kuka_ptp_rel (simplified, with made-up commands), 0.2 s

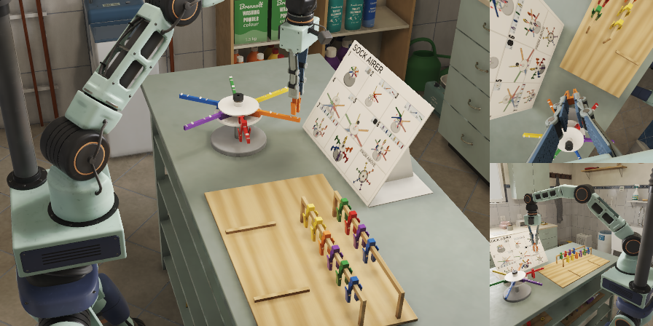R joints -27 42 -8 59 5 79 68, 595 240 1114, -1 0 -100, -74 -68 0, 14. Torso joints 408. Base. Camera 3 -1294 1980, 24 80 -55, 96 -28 0

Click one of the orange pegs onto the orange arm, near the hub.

PTP_REL {A1 -3.65, A2 4.65, A3 1.54, A4 -7.30, A5 -0.76, A6 2.45, A7 -0.07}
GRIP(0.2)
